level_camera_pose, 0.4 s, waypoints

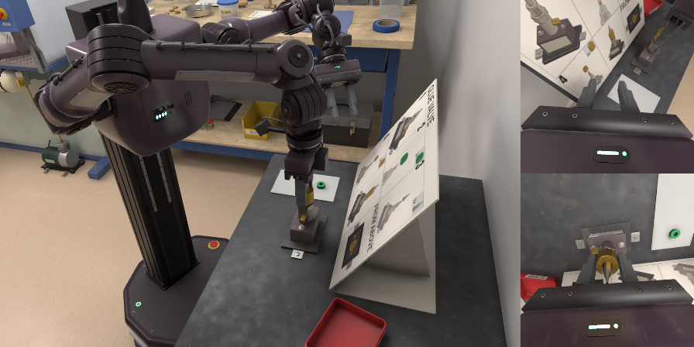R 54 557 669, 0 100 0, 36 0 93, 35. L 167 489 880, 14 71 -69, -98 0 -20, 36. Base. Camera 670, -4 60 80, 100 7 0
R514639417500600500536500593035 L542622470514571431402500480036 B500500500

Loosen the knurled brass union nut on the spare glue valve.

R514639418500600500450500587000
